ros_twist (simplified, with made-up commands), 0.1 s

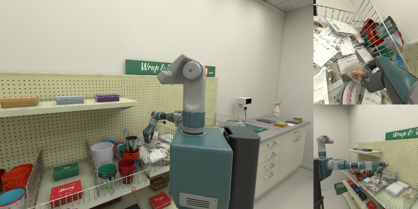R 405 -656 133, 7 -18 -98, 39 91 -13, 13, tips 15 34 123, 24 61 125, 7 62 125, -10 41 62, -21 40 56. Camera 49 501 616, 24 -96 -14, -97 -24 0

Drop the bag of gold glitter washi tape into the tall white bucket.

twist: {linear: {x: -0.002, y: 0.004, z: 0.017}, angular: {x: 0.00, y: 0.00, z: 0.00}}
gripper: {position: 0.012}
thumb: {thumb_x: 0.000, thumb_y: 0.000, thumb_z: 0.000}
index: {index_x: 0.000, index_y: 0.000, index_z: 0.000}
middle: {middle_x: 0.000, middle_y: 0.000, middle_z: 0.000}
ring: {ring_x: 0.000, ring_y: 0.000, ring_z: 0.000}
little: {little_x: 0.000, little_y: 0.000, little_z: 0.000}
